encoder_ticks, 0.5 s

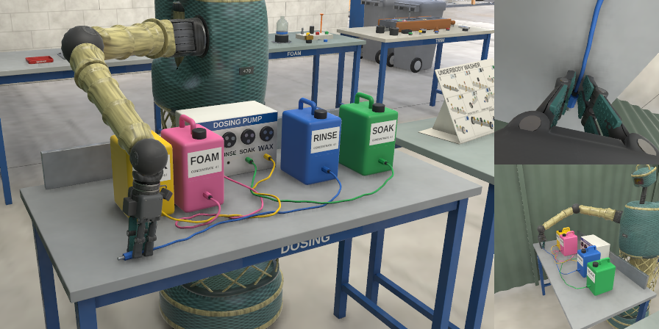R joints 103 57 49 69 100 66 -86, 817 -672 22, 0 -15 -99, 100 8 -1, 16. Torso joints 694. Base. Camera 2029 -1114 719, -80 49 -35, 52 85 1
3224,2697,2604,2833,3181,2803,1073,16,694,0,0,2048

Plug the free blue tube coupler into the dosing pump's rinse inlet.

3292,2700,2598,2863,3189,2876,1215,0,694,0,0,2048
